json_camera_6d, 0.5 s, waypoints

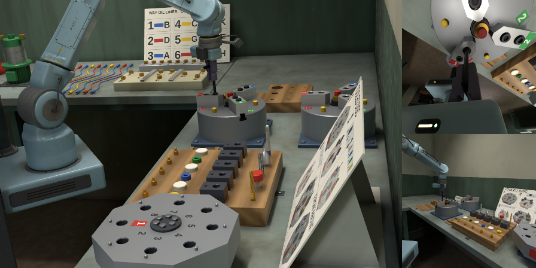R 36 -173 1723, 9 94 34, 60 22 -77, 7. Base. Camera 622, -9 -93 -35
{"arm": {"position": [0.036, -0.173, 1.723], "rotation": [0.792, -0.274, 0.546, 0.604, 0.220, -0.766], "gripper": 0.007}, "base": [0.000, 0.000, 0.000]}

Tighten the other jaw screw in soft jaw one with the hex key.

{"arm": {"position": [0.032, -0.174, 1.727], "rotation": [0.927, 0.050, -0.372, -0.365, 0.359, -0.859], "gripper": 0.000}, "base": [0.000, 0.000, 0.000]}
